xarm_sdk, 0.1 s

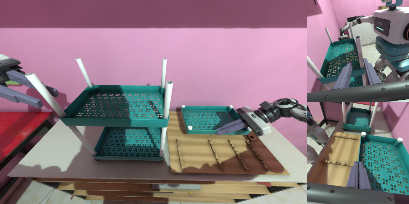R 456 -329 75, 1 76 -65, 100 -2 0, 2. L 375 292 354, -14 -90 -41, -99 15 0, 36. Base. Head 0 40. Camera 155 0 518, 77 0 -64, 0 -100 0
right.set_servo_cartesian([456.4, -329.4, 75.1, -179.6, -49.6, 88.8])
right.set_gripper_position(16)
left.set_servo_cartesian([374.9, 292.5, 354.1, 179.9, -66.0, -98.7])
left.set_gripper_position(242)
base.move(0.0, 0.0, 0.0)
head.move(0.1, 39.6)

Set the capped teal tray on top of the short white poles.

right.set_servo_cartesian([455.4, -322.4, 128.1, -179.9, -49.8, 89.3])
right.set_gripper_position(3)
left.set_servo_cartesian([414.8, 322.0, 355.4, 181.1, -70.0, -94.3])
